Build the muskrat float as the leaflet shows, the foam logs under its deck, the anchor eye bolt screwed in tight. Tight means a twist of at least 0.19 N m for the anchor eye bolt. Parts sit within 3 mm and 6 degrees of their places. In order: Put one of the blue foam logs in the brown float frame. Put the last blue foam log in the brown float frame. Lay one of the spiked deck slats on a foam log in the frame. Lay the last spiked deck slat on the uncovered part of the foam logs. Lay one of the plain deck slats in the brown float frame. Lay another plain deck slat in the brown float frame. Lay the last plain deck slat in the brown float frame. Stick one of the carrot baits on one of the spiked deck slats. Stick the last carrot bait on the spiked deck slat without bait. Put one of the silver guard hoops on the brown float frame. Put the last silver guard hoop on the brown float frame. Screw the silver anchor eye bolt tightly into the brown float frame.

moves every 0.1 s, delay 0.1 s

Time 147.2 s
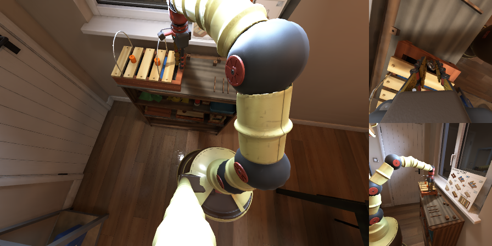C570 R496627385500600500526500403025e532537288

R500498498500560500500
R500498498500560500500
R500498499500560500500
R500498499500547500500
R500498500500525500500
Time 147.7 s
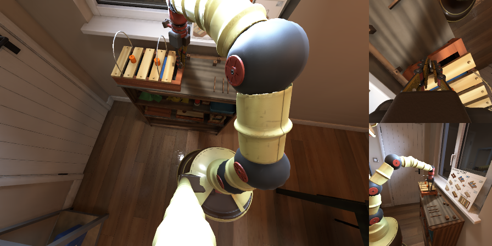C570 R496627385500600500423500436012e532538288

Re499506503
R501498499500501501500
R501498499
hold
R501498499500500500534
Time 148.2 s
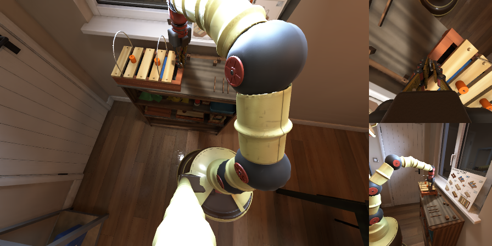C570 R496627385500600500415500447011e532538288

hold
hold
hold
hold
hold
hold
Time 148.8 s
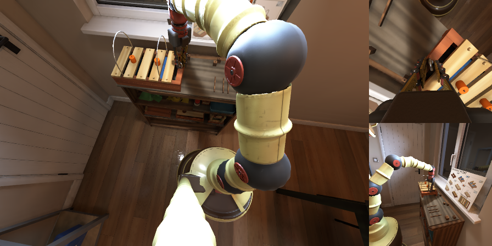C570 R496627385500600500415500447028e532538288

hold
hold
hold
R501498499501496500500
R501498499501476500500
R501498498500455500500
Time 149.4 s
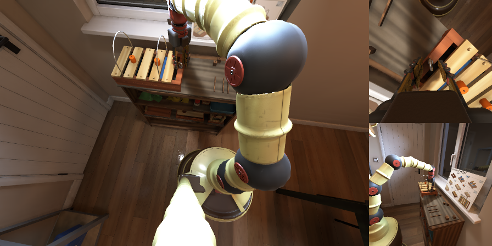C570 R496627385500600500416500445045e532538288

R501498498500443500500
R501499499500441500500
R501498499500440500500
R501498499500440500500
R501498499500440501500
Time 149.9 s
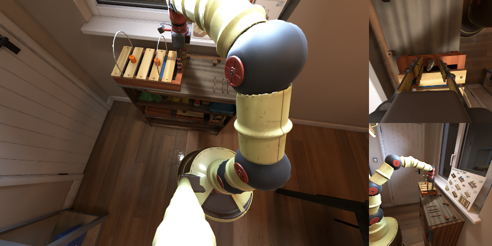C570 R496627385500600500492500400045e532538288

R501498499500440501500
R501498499500440500500
R501498499501441500500
R501499498501441500500
R501498498500440500500
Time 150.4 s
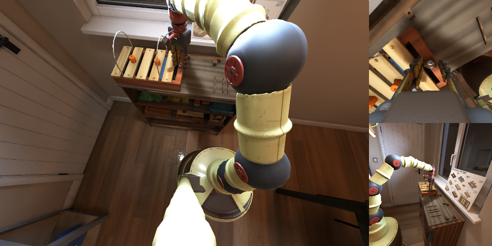C570 R496627385500600500588500452045e532538288

R501498499500440500500
R501498500500440500500
R501499499500440500500
R501498499500440500500
R501498499500441500500
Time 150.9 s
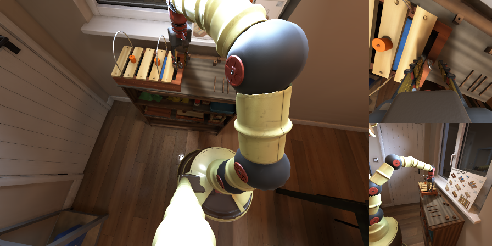C570 R496627385500600500590500544045e532538288

R501498499500441501500
R501499498500440501500
R501499498501440500500
R501498499501440500500
R500498499500440500500
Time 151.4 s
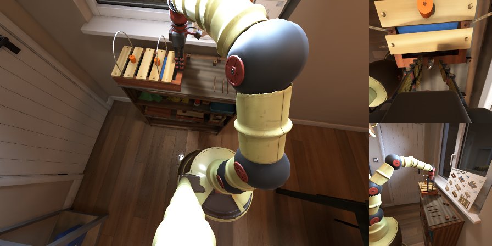C570 R496627385500600500497500600045e532538288

R501498499500440500500
R501499499500441500500
R501498499501441501500
R501498499500440501500
R501498498500440500500
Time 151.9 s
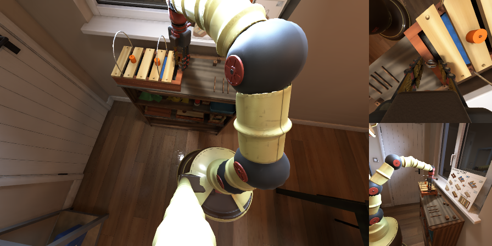C570 R496627385500600500417500557045e532538288

R501498499500444500500
R500498499501464500500
R501498499500485501500
Re498506502
R501498499500500500465
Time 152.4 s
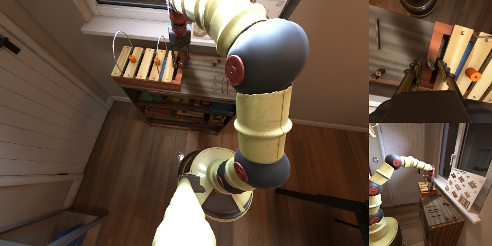C570 R496627385500600500401500485045e532538288

hold
hold
hold
hold
hold
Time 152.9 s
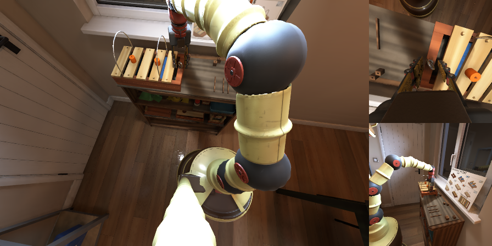C570 R496627385500600500401500485040e532538288

hold
hold
hold
hold
R501498499500504500500
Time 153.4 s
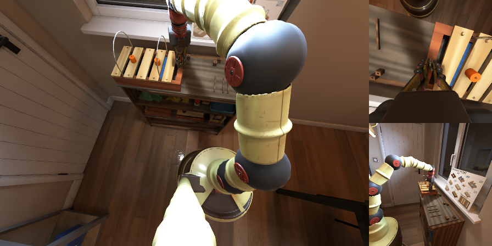C570 R496627385500600500401500485011e532538288

R501498499500524500500
R501498499500545500500
R501498499501557500500
R501498499501559500500
R501498499500560500500
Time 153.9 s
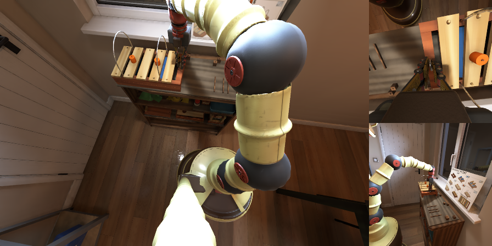C570 R496627385500600500406500535011e532538288

R501498499500560500500
R501498499500560500500
R501498499500560500500
R501498499500560500500
R501498499500560500500
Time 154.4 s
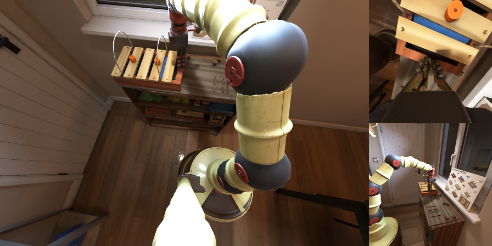C570 R496627385500600500484500599011e532538288

R501498500500560500500
R501498500500560500500
R501498500500560500500
R501498499500560500500
R502498499500560500500
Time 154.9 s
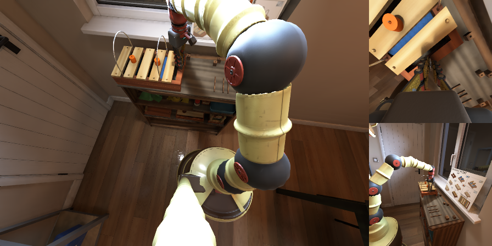C570 R496627385500600500583500555011e532538288

R502498499500560500500
R502498499500560500500
R502498499500560500500
R502498499500560500500
R502498499500560500500
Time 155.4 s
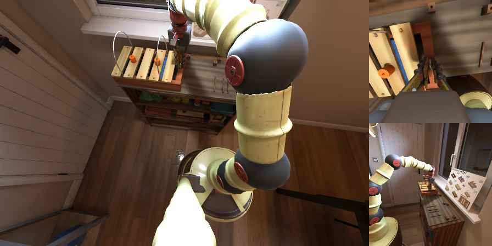C570 R496627385500600500594500465011e532538288

R502498498500560500500
R502498498500560500500
R501498498500560499500
R501498498500560499500
R501499498500560500500
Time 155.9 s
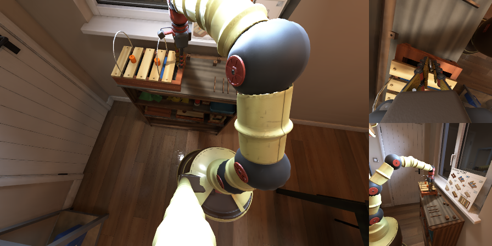C570 R496627385500600500516500401011e532537288

R501499498500560501500
R500499499500560500500
R500499499500557500500
R500498499500537500500
R501498499500515500500
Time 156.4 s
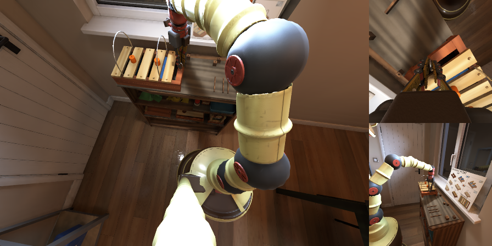C570 R496627385500600500424500435011e532537288

R501498499500503500500
hold
hold
R501498499500500500534
hold
hold
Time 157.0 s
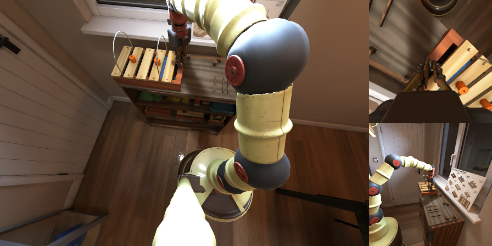C570 R496627385500600500415500447011e532537288

hold
hold
hold
hold
hold
